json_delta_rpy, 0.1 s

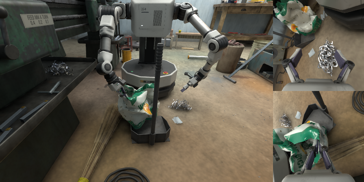R 652 -127 284, -2 50 -86, 79 -52 -32, 1. L 289 297 155, 42 -76 -50, -71 7 -70, 96. Camera 1303 -1 733, -85 -8 -52, -10 100 0

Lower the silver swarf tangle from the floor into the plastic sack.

{"right": {"grip": 0.00}, "left": {"position": {"x": 2.0, "y": -0.4, "z": -3.9}}}
